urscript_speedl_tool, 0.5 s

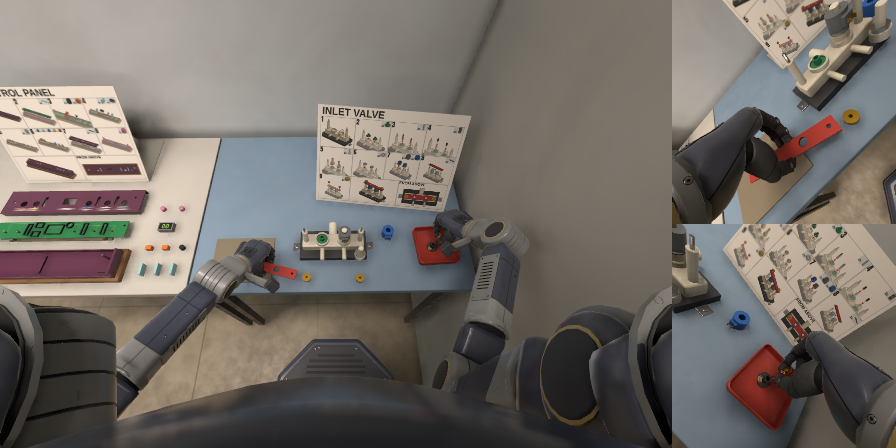R 294 740 351, 0 100 0, -30 0 95, 0, tips 15 39 124, 16 58 125, 7 44 65, -10 41 58, -21 40 52. L -196 768 276, 0 100 0, -25 0 -97, 22, tips 14 -26 124, 24 -63 125, 5 -63 125, -10 -43 56, -22 -42 51. Base. Head 0 62. Camera 818, 0 88 47, 100 0 0

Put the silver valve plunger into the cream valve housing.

speedl(in_tool([0.107, 0.036, -0.155, 0.00, 0.00, 0.00]), a=5) # right
rq_move(254) # right
set_thumb([0.000, 0.000, 0.000]) # right
set_index([0.000, 0.000, 0.000]) # right
set_middle([0.000, 0.001, -0.002]) # right
set_ring([-0.002, 0.003, -0.001]) # right
set_little([-0.001, 0.002, -0.002]) # right
speedl(in_tool([0.000, 0.000, 0.000, 0.00, 0.00, 0.00]), a=5) # left
rq_move(235) # left
set_thumb([0.000, 0.000, 0.000]) # left
set_index([0.000, 0.000, 0.000]) # left
set_middle([0.000, 0.000, 0.000]) # left
set_ring([0.000, 0.000, 0.000]) # left
set_little([0.000, 0.000, 0.000]) # left
set_base([0.000, 0.000, 0.000])
set_head([0.00, 0.00])
